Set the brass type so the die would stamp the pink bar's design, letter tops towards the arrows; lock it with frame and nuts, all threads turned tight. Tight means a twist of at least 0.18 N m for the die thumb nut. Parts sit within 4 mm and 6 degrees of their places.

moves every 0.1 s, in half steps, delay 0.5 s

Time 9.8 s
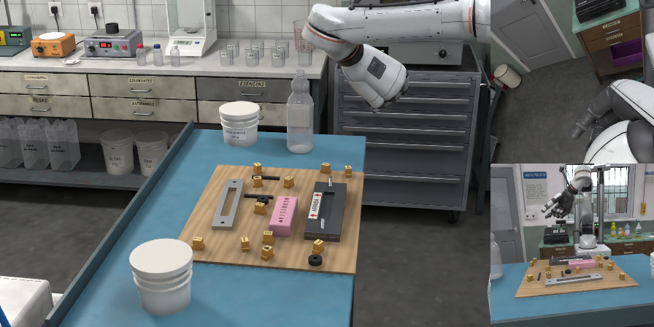C525 R568631622502558581586541469043t522521677i522609678m509562605r486557593l469556585e629578531

R406518449471492534500t500502500
R405510447471492534500
R409504448472492532500
R419498455475492531500
R439496465481494525500
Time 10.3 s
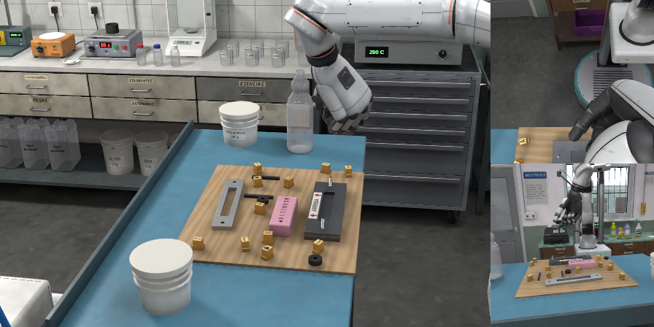C525 R540645608478578559573553457039t522524677i521607678m509562606r486557594l470556585e619582536

R464494477489496517500
R482494486494496510500
hold
hold
hold
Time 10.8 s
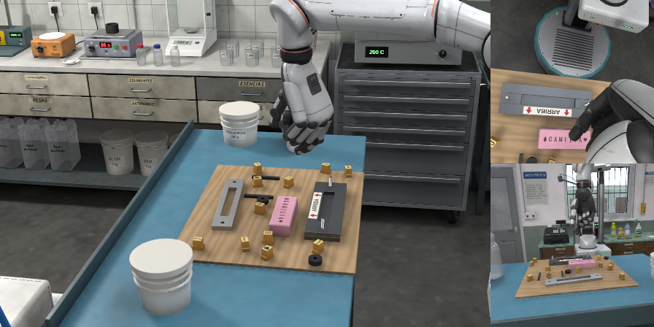C525 R516648595457581540561559447038t522525677i521608678m509562605r486557594l470556585e614584538

hold
hold
hold
R504498500
hold
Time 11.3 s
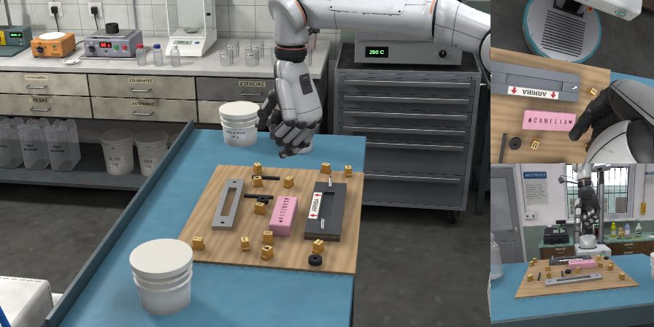C525 R510647592450579535557561445038t522525677i521608678m509562605r486557594l470556585e614585538

hold
R503494499t500501500i500499500
R506482496507500499500
R510470491514498497500t500511499i501490499m500500498r500500498l501500498
R513462488517496496500t500503500i500497500m500501500r500501500l501500500
R513464490516498498500t500507499i500493499m500501500l500500499
R507478494510500497500t499499500i499501500m500500501r500500501l500500501
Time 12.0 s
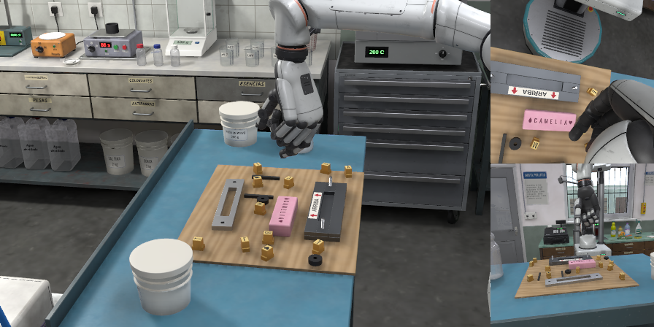C525 R511647592450579535557561445038t522525677i521608678m509562605r486557594l470556585e614584538

Rt500499500
hold
hold
R497500490499498502500
R491502479497494501500
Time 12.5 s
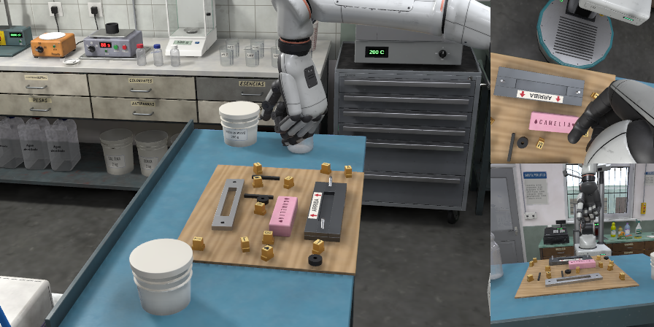C525 R513639590450575543560566454028t522532676i522601678m509562605r486557594l470556584e617582534

R481506462494488500500
R470510445490484498500
R464512428486482498500
R462514418486480498500
R467512422487480499500
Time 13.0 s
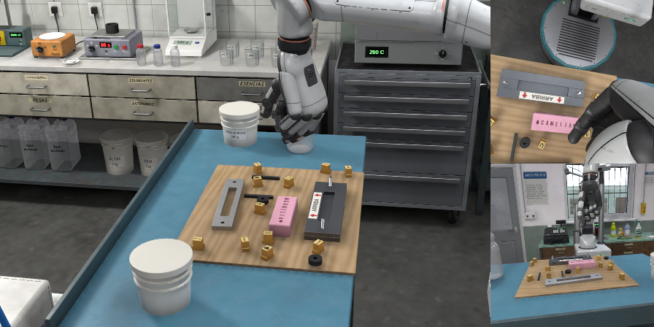C525 R512639589451575543560566454030t522531676i521602678m509562605r486557594l470556585e617583534

R474510431487482499500
R484504453489486500500
R491502473493492501500
hold
R501498496
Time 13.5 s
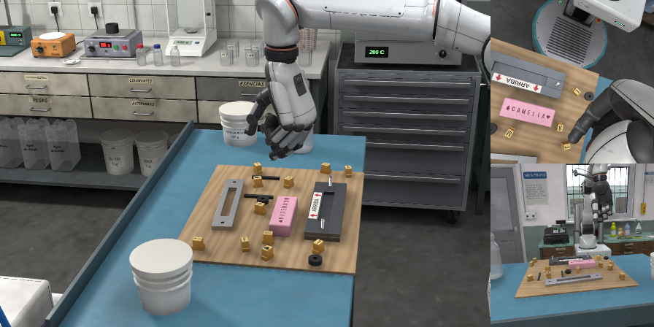C525 R503643572447580528568560457030t522531676i521602678m509562605r486557594l470556585e611585533

hold
hold
B500499500
B501491500
B502477500
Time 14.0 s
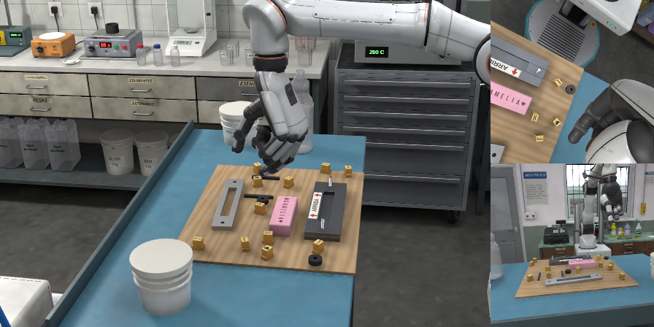C525 R498645560445582516572557460030t522531676i521602678m509562605r486557594l470556585e608586532

B504461500
B505450500
B505447501
B505451501
B504459500
B502473500
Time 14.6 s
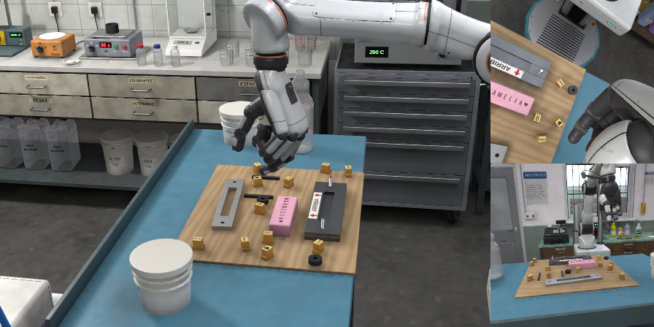C525 R499645563445582517572557460030t522531676i521602678m509562605r486557594l470556585e609586536

B501489500
hold
hold
hold
hold
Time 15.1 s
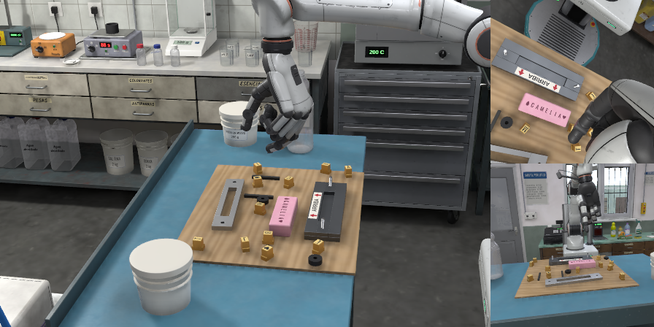C525 R503645591444582516572557460030t522531676i521602678m509562605r486557594l470556585e612586562

hold
R502508501e500510500
R503522499e500524500
R503530499e500532500
R502522501e500528500
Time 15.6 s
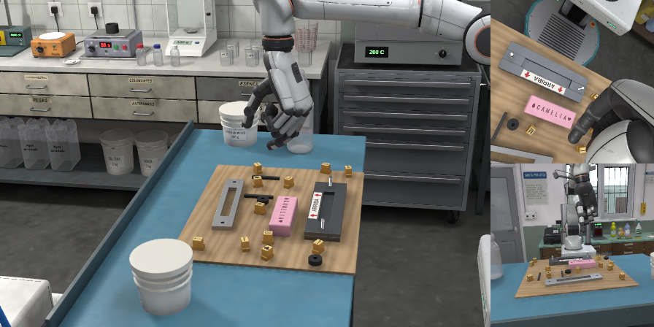C525 R503645593444582516572557460030t522531676i521602678m509562605r486557594l470556585e613586565

R504508501
hold
hold
hold
R501506492503496497500t500502500i500498500
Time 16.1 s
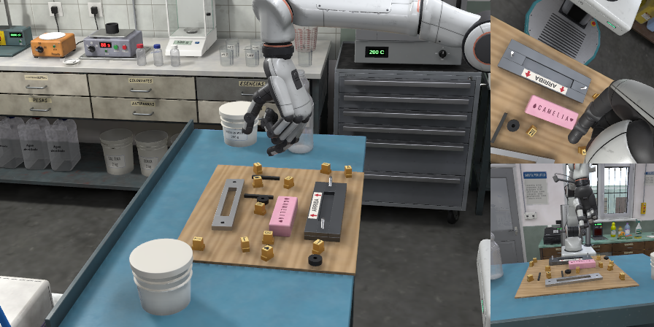C525 R503649593445582516572557460030t522531676i521602678m509562605r486557594l470556585e613590565

R503514482507490494500t500503500i500497500l500500499
R503526465512480487500t501514498i502487498m500500497r500501497l500500497
R503536449516470481500t500501500i500499500m500500501r499500500l501500500
R500548435519460473500t500511498i501489498m500500498r500500498l501500499
R501558427519452469500t499494501i499505501m500500502r500500502l501500502
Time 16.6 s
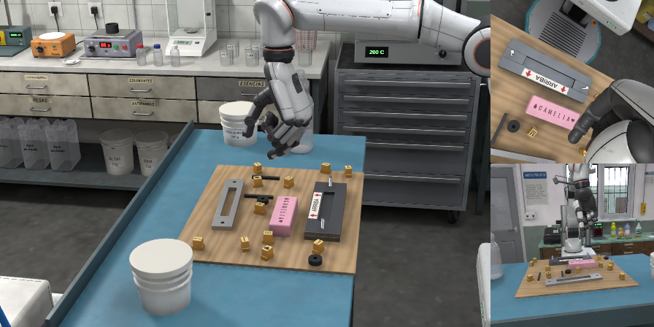C525 R503650593444582516572557460030t522531676i521602678m509562605r486557594l470556585e613592565

R502564425521442470500i499504501l500500501
R502568425524434473500
R503566423530426473500
R502562425533426470500
R502556430531434471500
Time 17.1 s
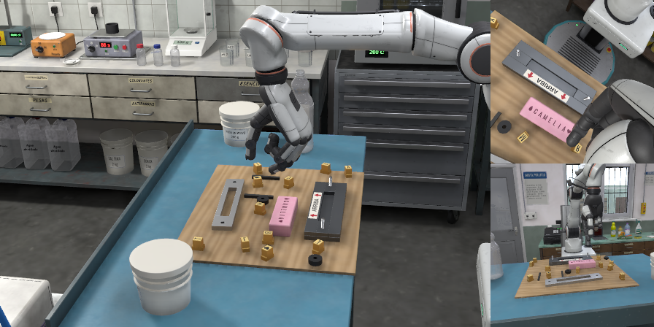C525 R504661580455588513588546490015t522541675i523593677m509562604r486557592l470556583e605596558

R502548442523448475500
R503532460514466482500
R503522477506480490500
R501508492501490496500
hold
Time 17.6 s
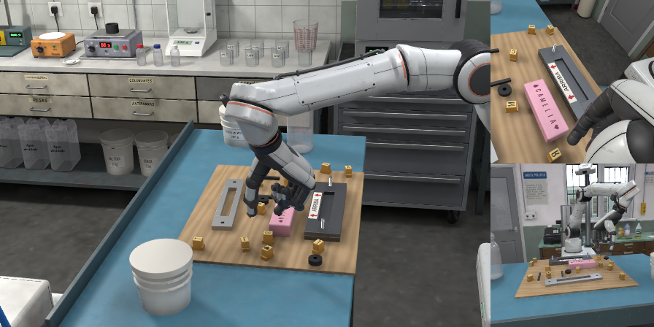C525 R505677561471595513584519552025t521534676i522599678m509562605r486557594l470555585e600599547

R502498501
hold
Rt500503500i500497500
R501504507t500505500i500495500
R502512512i500495500
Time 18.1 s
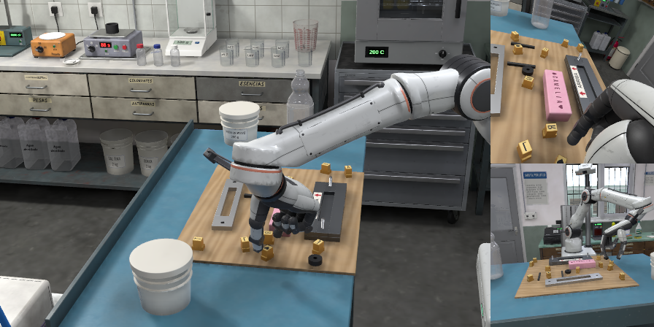C525 R505686551481597517565499576025t521534676i522599678m509562605r486557594l470555585e598603539

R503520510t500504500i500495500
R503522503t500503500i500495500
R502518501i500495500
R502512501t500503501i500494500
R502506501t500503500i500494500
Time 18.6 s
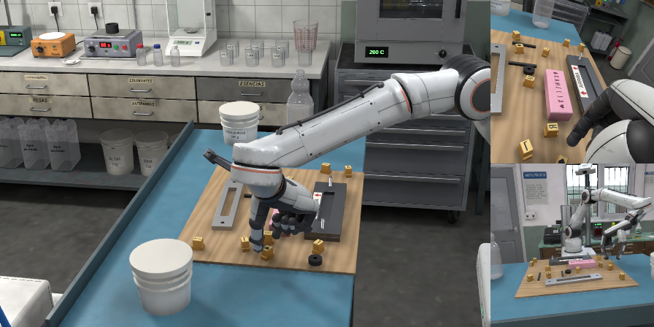C525 R505688552481597517565499576019t521538676i522595678m509562605r486557594l470555585e597603540

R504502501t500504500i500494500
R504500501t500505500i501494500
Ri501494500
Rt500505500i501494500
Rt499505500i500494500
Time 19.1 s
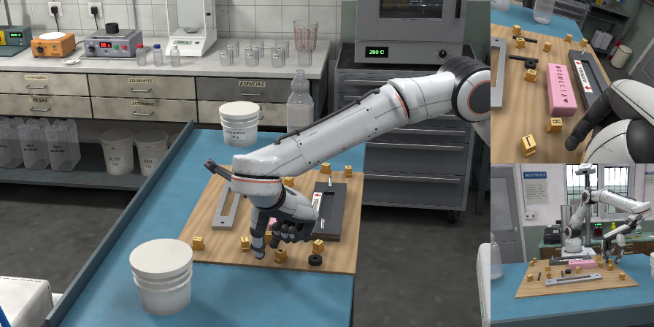C525 R505692552481597517565499576011t522542677i522587678m509562605r486557594l470555585e596604539

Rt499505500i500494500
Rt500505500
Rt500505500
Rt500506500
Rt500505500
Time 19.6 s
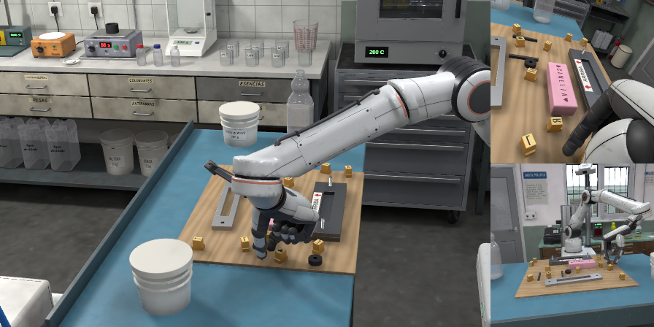C525 R505693552481597517565500576000t522549677i523578679m509562605r486557594l470555585e597604539

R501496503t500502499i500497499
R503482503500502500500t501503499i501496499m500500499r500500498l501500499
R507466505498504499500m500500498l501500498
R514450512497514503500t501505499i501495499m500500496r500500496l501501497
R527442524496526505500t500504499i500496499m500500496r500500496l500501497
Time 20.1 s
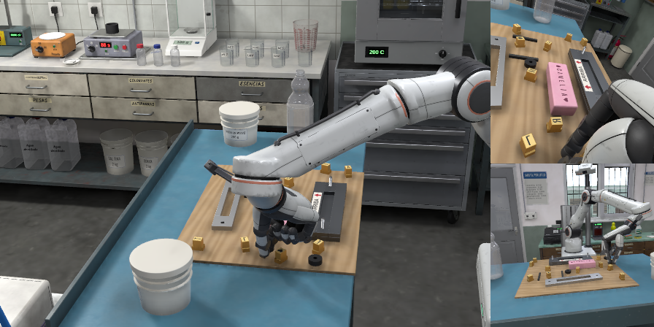C525 R505693552481597517565500576000t521556677i523575679m509562605r486557594l470555585e597604539

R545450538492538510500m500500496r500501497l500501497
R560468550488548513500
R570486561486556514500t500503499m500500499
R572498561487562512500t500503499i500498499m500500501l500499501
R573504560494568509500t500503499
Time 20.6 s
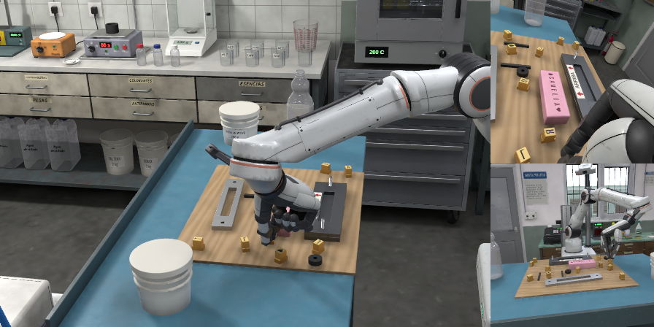C525 R508683555481597517573502569000t522556677i524574679m509562602r486557590l470556582e599601542

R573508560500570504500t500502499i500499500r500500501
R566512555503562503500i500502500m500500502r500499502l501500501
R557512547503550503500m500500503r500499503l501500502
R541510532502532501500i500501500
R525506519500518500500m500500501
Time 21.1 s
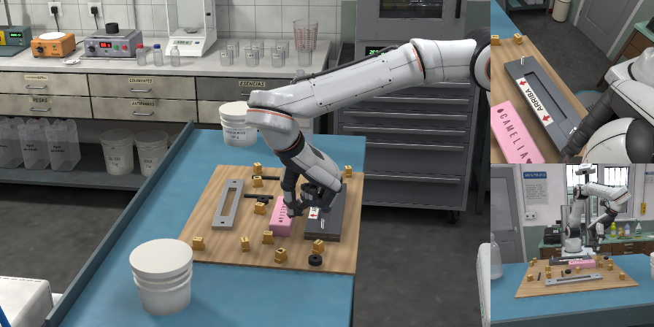C525 R525679570478595520596518521000t521555677i524572678m509562600r486558589l469556581e611592552

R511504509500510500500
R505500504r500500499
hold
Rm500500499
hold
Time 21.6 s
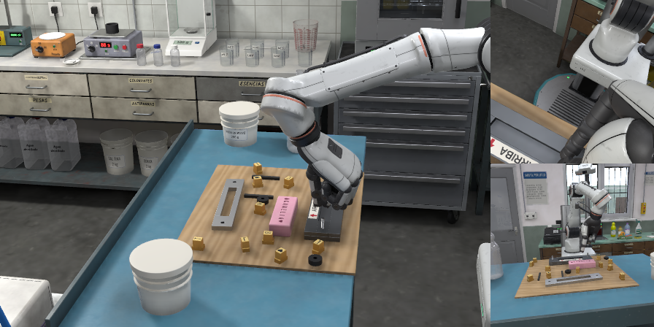C525 R539682581485594529596521482000t521554677i524571678m509562603r486557592l470556583e616590557

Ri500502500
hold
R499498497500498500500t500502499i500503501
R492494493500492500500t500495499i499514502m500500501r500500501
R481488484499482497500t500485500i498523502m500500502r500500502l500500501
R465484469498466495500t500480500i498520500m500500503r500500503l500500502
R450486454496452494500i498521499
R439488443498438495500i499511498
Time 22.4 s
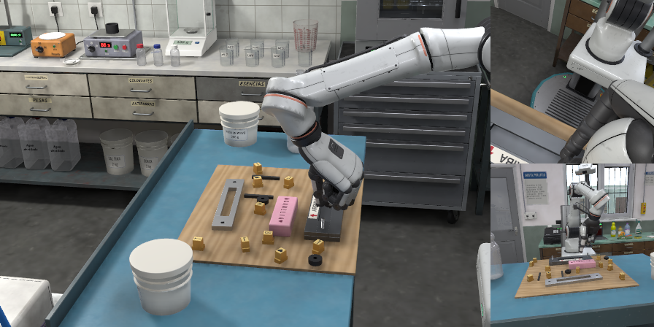C525 R539682581485594530596521481000t521554677i524571678m509562602r486557591l470556583e616590557

R430494438500428494500t500498500i499506499
R425506433508428490500
R427516434513434488500t500501500
R434524439513442488500
R445526450513452490500
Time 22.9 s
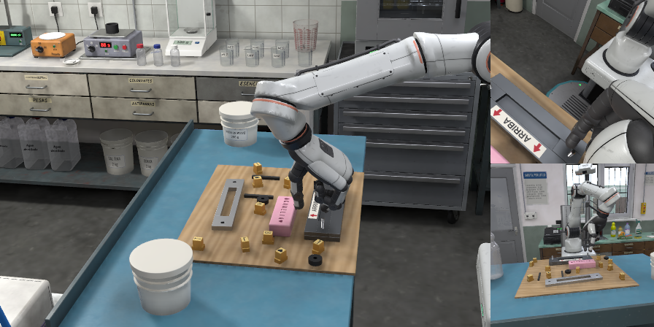C525 R529679573481596522598517510024t521535677i522597679m509562605r486557594l470556585e612592554

R464522466509466495500
R481514482503478499500
R493504495499488502500
R499498502499496502500
hold
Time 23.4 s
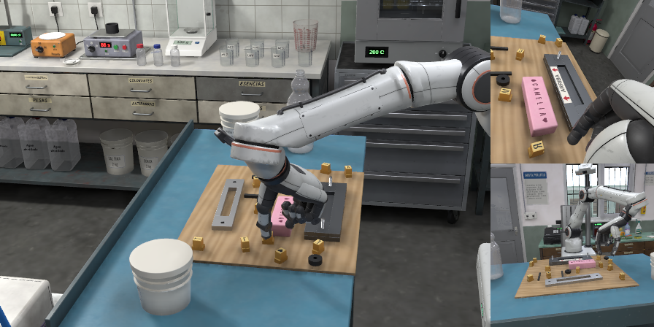C525 R508684554482597518572501569025t521534677i522600678m509562605r486557594l470556585e598602541

hold
R508458497
R513418488
R525398476
R533410466
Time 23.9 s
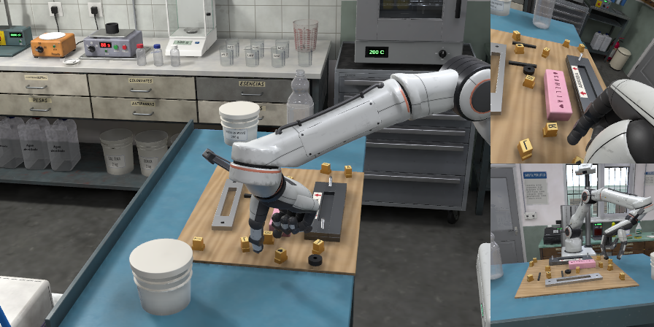C525 R505686551481597517565499576025t521534677i522600678m509562605r486557594l470556585e597603539

R535446462
R534486464
R526506474
R517504485
R510502496
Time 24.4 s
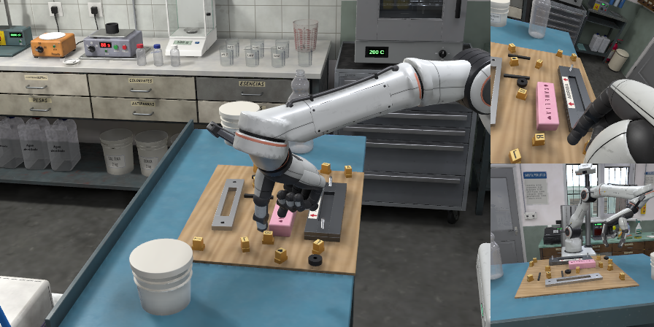C525 R508669547481597517565500576025t521534677i522600678m509562605r486557594l470556585e601600539

R504500500
hold
hold
R501510507
R499522513500502500500
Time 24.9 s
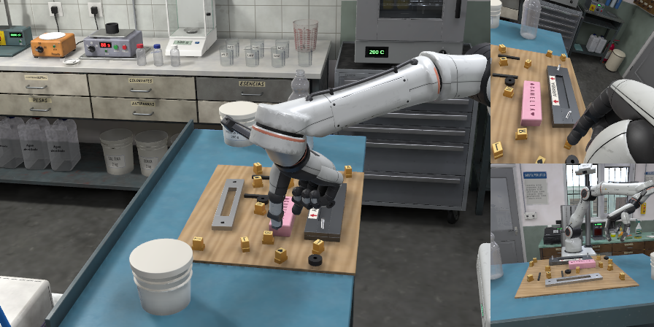C525 R515666540481597517565499576025t521534677i522600678m509562605r486557594l470556585e606597537

R496540520
R493552527500502500500
R492560531500502500500
R493558529498502499500
R496546522
R499530513500502500500
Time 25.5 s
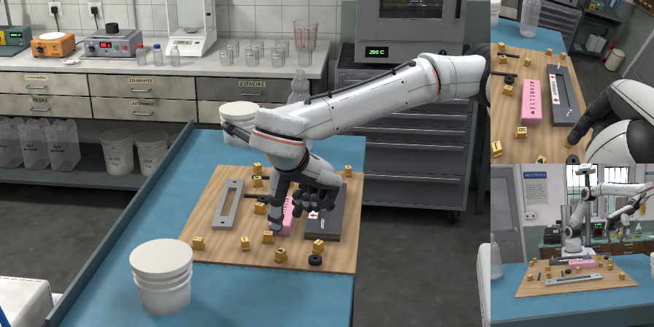C525 R514670541481597517565499576025t521534677i522600678m509562605r486557594l470556585e605598537

R502512505
R501502503
hold
hold
R503506508t500503500i500499500
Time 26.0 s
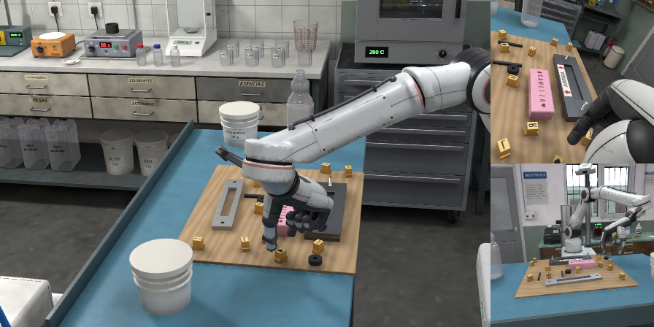C525 R512684548483597517567499575025t521534677i522600678m509562605r486557594l470556585e602600539

R503514514499498502500t500505500i500497500
R503520510
R503520503t500504500i499496500
R502518501t500504500i499496500
R502512501t500504500i500496500
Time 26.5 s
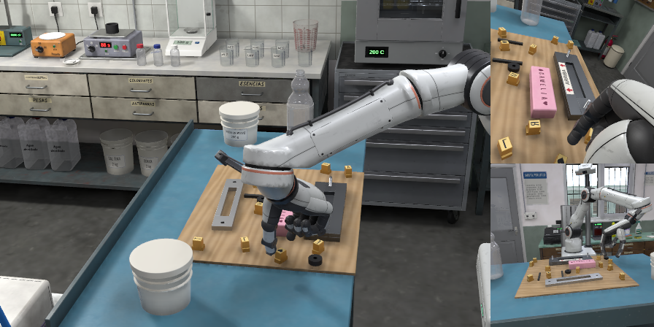C525 R512686548483597518567499574025t521535677i522600678m509562605r486557594l470556585e601600539

R502506501t500504500i500496500
Rt500504500i501496500
Rt500504500i500496500
R503498503t500504500i500496500
Rt500504500i500496500
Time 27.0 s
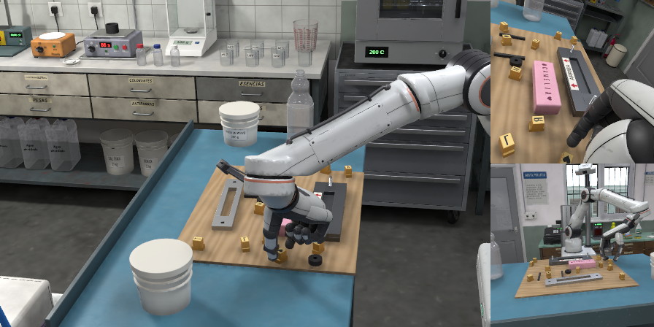C525 R512692550482597517567499575016t521541677i521595678m509562605r486557594l470556585e601600539

Rt500504500i501495500
R502498501t500498500i501495500
Rt499500500i500499500
Rt500505498i500496498m500500499r500500498l500500499
R504496501t501511497i501493497m500500496r500500496l501500496
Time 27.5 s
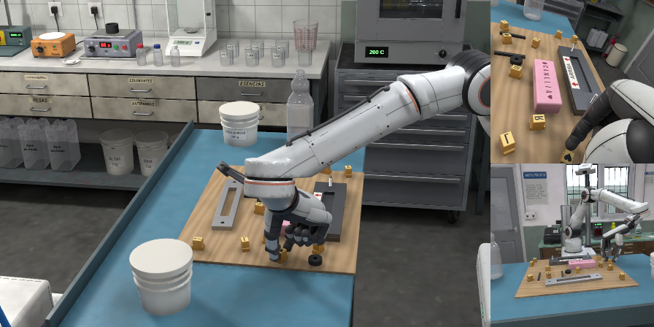C525 R512692550482597517567499575006t522548677i522589678m509562605r486557594l470556585e600601539

R504480501500502500500t501512497i501491497m500499495r500500496
R507458505499506502500i501490497m500500495r500500496l501501496
R517438517497516503500m500500495r500500496l501501496
R529428535495530507500m500500496r499500496
R547440555490548513500m500500496r499501496l500501497
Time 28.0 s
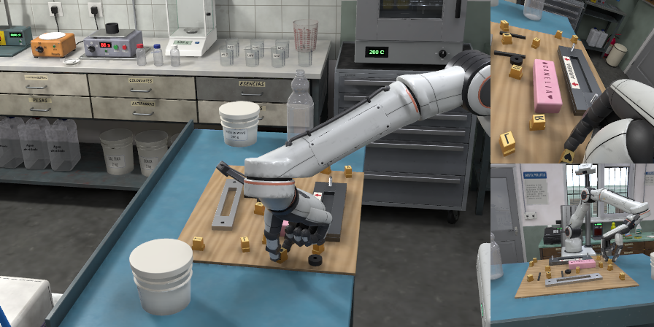C525 R512693550482597517567499575004t521549676i522586678m509562605r486557593l470556584e600601539

R562464572485562516500m500500496r500501496l500501497
R572490585487574516500
R573508586493582512500t502509497m500500496r500501496l500501497
R567520579499578508500m500500496l500501497
R557524566502566505500
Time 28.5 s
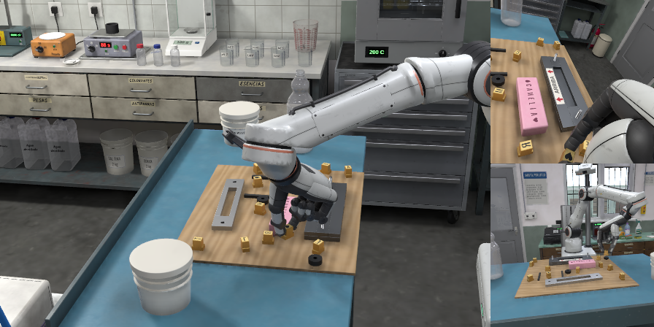C525 R518678556480596517582507557003t521550676i522586678m509562597r486557586l470557577e606596544

R542520547502544505500m500501497r499502498l500501499
R527514528501524503500
R514506512499510502500
R505500504
hold
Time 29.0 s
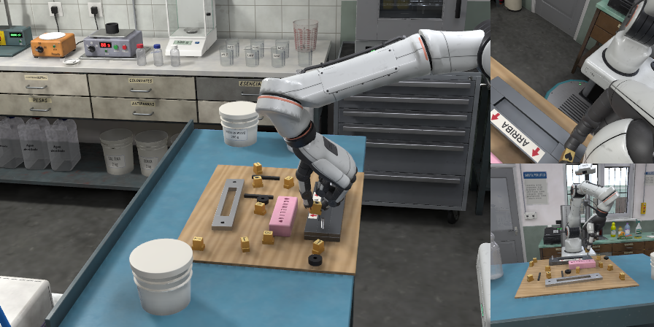C525 R534679576481595525598520498003t522550676i522586678m510562591r486558581l469559573e614591554

R502498501501500498500
hold
hold
hold
R499502502497496501500
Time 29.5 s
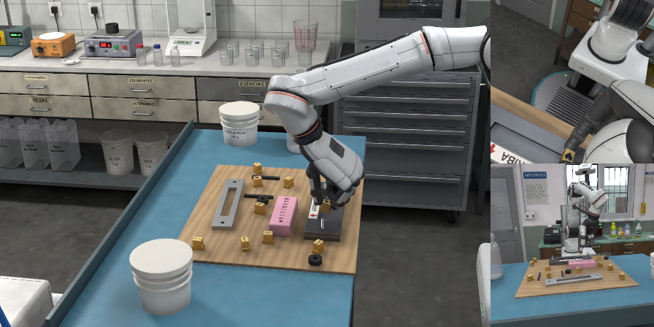C525 R539682582483594529596523481003t522550676i522586678m510563589r486560580l469560572e617589558

R499506504495494502500
R501508503
R503508503
R502508501500498500500
R502508501
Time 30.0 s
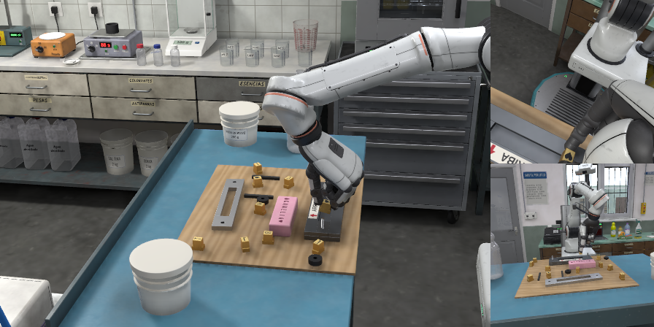C525 R539682582484594529596522482003t522550676i522586678m510563589r486560580l469560572e616590558

R503508499
R504508501
R504508501
R504506500498500499500
R507502499499500497500
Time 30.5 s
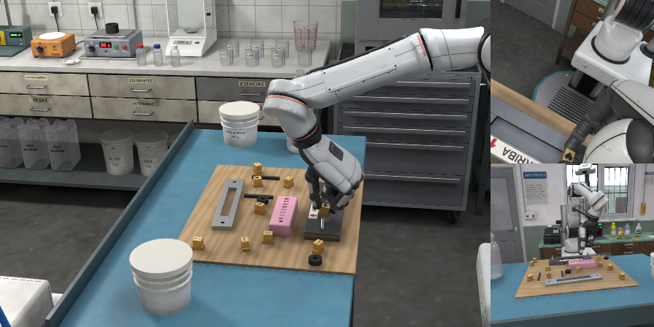C525 R538686582483595526596522484003t522550676i522586678m510563589r486560580l469560572e616590558

R504500501499500493500
R499502502496500488500
R493504501496502483500
R492504499497502480500
R494502500497500480500
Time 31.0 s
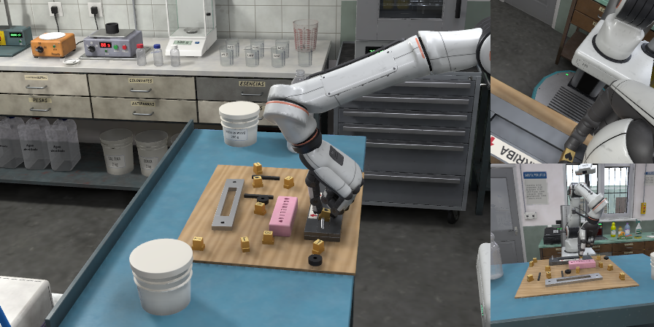C525 R539688582484595526596521484003t522550676i522586678m510563589r486560580l469560572e615590558

R494502500497498481500
R496500500498500488500
hold
R502498501
hold
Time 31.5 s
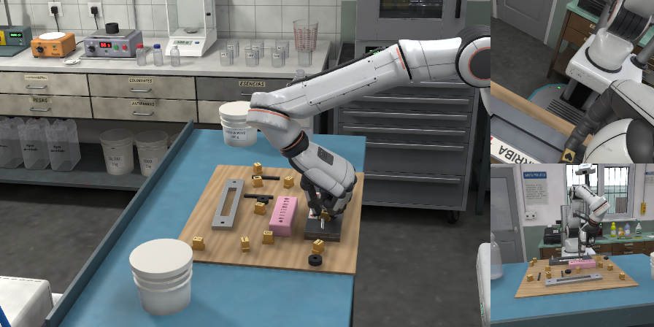C525 R538689582499597522598505483004t522550676i522586678m510563589r486560580l469560572e604596559

Ri501492498m500501500r500501499
Rt500504499i500496499r500501500
Rt500499500i500501500m500499500r500499500
Rm500499500r500499500
Rt500498500i500501500
Rt500498500i499502500
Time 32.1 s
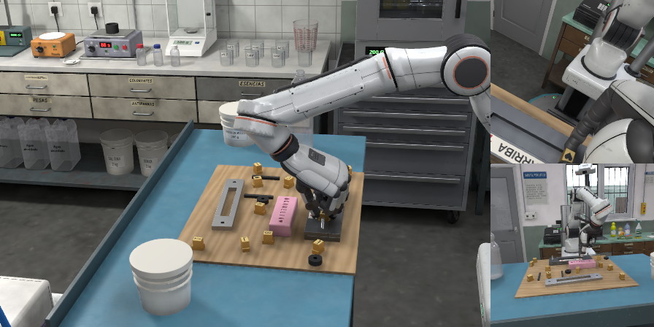C525 R537689582504598522599500483004t522550676i522586678m510563589r486560580l469560572e601599559

hold
Rt500498500i500501500m500500502r500500501l500499501
Rt500498500m500500503r500500505l501497504
R502494501t500492500i500505500m499500508r500499505l502496506
R502486501t500490500i500508500m499499506r500498510l501498507
